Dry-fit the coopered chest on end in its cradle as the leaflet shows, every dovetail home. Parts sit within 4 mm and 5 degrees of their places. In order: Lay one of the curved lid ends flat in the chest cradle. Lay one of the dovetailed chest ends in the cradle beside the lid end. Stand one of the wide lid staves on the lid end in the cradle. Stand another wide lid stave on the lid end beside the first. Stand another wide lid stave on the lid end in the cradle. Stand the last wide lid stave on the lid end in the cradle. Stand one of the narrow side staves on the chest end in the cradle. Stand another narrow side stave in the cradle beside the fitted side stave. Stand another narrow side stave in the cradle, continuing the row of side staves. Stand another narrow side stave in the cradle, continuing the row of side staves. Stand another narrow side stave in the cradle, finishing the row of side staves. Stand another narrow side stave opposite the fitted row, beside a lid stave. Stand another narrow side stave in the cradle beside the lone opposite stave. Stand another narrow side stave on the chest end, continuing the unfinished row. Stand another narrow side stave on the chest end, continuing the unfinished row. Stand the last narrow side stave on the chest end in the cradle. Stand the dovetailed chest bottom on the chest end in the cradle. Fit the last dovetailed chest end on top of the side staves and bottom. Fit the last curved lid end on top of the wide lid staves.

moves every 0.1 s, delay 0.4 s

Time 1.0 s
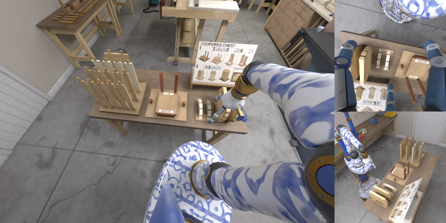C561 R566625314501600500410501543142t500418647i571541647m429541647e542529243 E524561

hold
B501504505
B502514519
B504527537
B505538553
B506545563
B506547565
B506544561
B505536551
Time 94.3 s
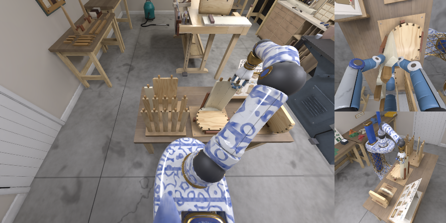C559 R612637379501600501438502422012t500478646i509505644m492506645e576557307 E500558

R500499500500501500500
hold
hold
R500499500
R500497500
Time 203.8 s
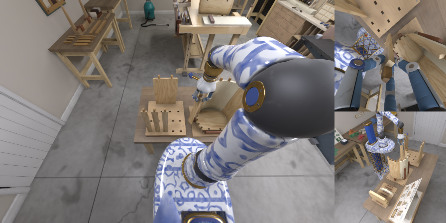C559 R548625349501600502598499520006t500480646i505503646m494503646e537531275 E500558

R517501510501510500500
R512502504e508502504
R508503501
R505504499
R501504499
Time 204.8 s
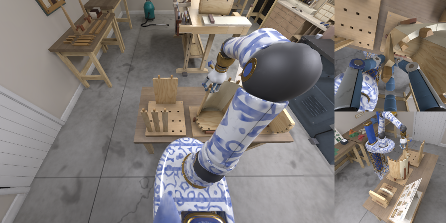C559 R564627363502600503597499474006t500480646i505503646m494503646e544535287 E500558

hold
R501500500
hold
R502501501
R502502501
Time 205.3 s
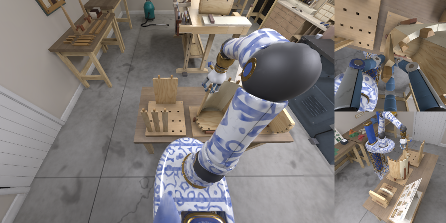C559 R564627363502600503597499474006t500480646i505503646m494503646e544535287 E500558

R502502501
R502502501
R501502500
R500502500
R500501500
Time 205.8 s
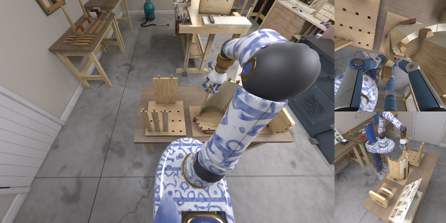C559 R564628363501600503597499474006t500480646i505503646m494503646e544535288 E500558

hold
hold
hold
R500500500
R500500501
R500501501
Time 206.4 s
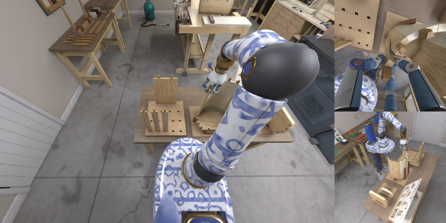C559 R565629363502600503597499474006t500480646i505503646m494503646e544535288 E500558

R501501501
R501502500
R500503500
R500504500
R500505500
R500507500
R500508500
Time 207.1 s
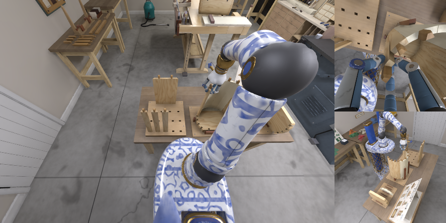C559 R565630364502600503597499474006t500480646i505503646m494503646e545536289 E500558

R500509500
R501510500
R501509501
R500507501
R500504500
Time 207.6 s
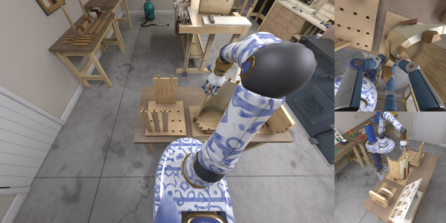C559 R565634364501600503597499474006t500480646i505503646m494503646e545536291 E500558

hold
hold
hold
Rt500513494i484490488m515491489
Rt500502497i501500496m499501496
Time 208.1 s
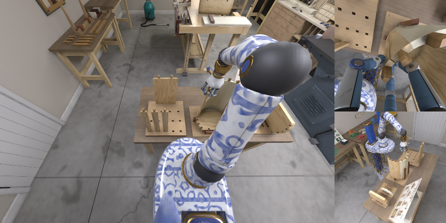C559 R565637364501600503597499474006t500480646i505503646m494503646e546537292 E500558

R500501500t500488500i520511500m481511501
Rt500484500i527515500m474515501
Rt500483501i528515501
Rt500491501i516509501
Rt500498500i506503500
Ri501500501
Rt500501500
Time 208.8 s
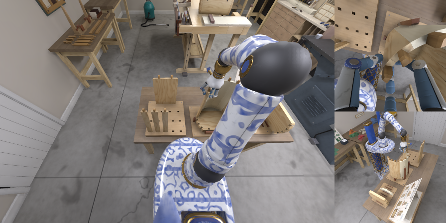C559 R565637364501600503597499474041t500468646i522513646m477514646e546537292 E500558

hold
R500499500
hold
R500493500
R500482500
R499467499
R498451499500499500500
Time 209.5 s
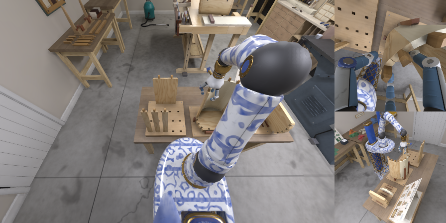C559 R565637364501600503597499474058t500463647i533518647m468519646e546537292 E500558

R485455494500489500500
R463474486499472500500
R445493479499459499500
R438501477499454499500
R438503476499454500500
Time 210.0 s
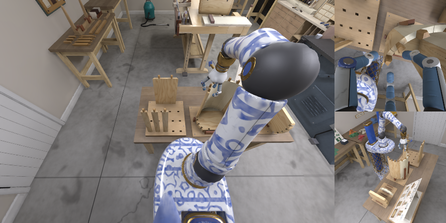C559 R564621364502600503597499476058t500463647i533518647m468519646e542534285 E500558

R439504476499454500500
R438504476499453500500
R438505476498453500500
R440508477498454500500
R443512479498456500500
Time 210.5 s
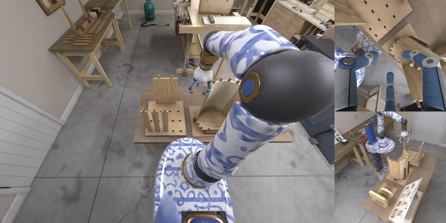C559 R532618352501600503583497556058t500463647i533518647m468519646e535531272 E500558

R451514482498462500500
R464513487499471501500
R478509492499482501500
R491503496
hold
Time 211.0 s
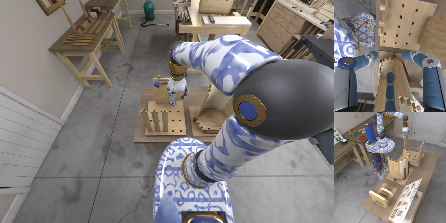C559 R502623342501600501518499598058t500463647i533518647m468519646e531531271 E500558

hold
R500512500t500503500i497499500m502499500
R500524501t500505500i495498500m504498500
R500533501t500505500i495497500
R500535501t500505500i495497500m504498500
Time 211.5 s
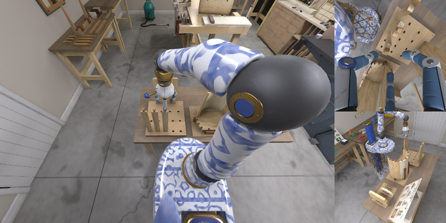C559 R496625339501600500502500600058t500463647i533518647m468519646e530531272 E500558

R500533500t500505500i495497500m504497500
R500527500500500501500t500505500i495497500m504497500
R500516499t500505500i495497500m504497500
Rt500505500i495497500m504498500
Rt500505500i495497500m504498500
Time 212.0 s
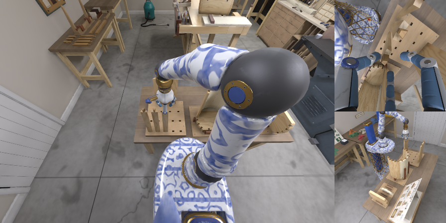C559 R495639340500600500502500600047t500469647i527515647m472517646e530533281 E500558

Rt500505500i495497500m504498500
Rt500505500i495497500m504498500
Rt500505500i495497500m504498500
Rt500505500i495497500m504498500
Rt500499500i495497500m504498500
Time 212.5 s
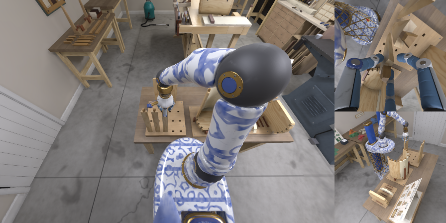C559 R495645339499600500502500600032t500477647i520511647m477513646e530533284 E500558

Ri495497499m504498500
Rt500498499i494496499m504497500
Ri494496499m504497500
Rt500501500m504497500
Rt500501500i495497500m504498500
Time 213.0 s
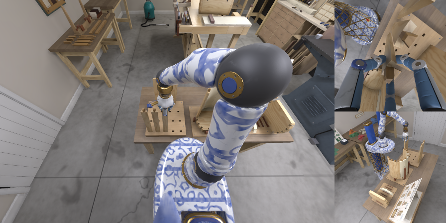C559 R495645339499600500502500600020t500480647i513508647m483510647e530533284 E500558

Rt500501500i495497500m504498500
Rm505498500
Ri497497499m505497500
Rm505497500
Rt500501500m505497500
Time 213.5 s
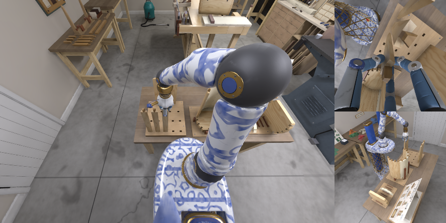C559 R495645339499600500502500600013t500478647i507505648m489507647e530533284 E500558

Rt500505498i493495496m505497497
Rt500512495i486491490m512493491
R500496501t500517492i479487484m519489485
R500491500t500518492i478487484m520489485
R500487500m519489486
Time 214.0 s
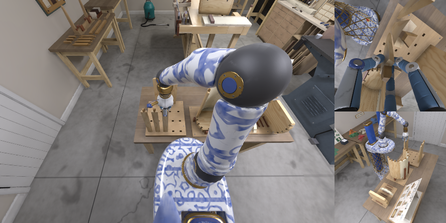C559 R495645339499600500502500600009t500478647i506504648m493505648e530533284 E500558

R500485500
R500483500i479487484
R501483500
R500484500
R500486500
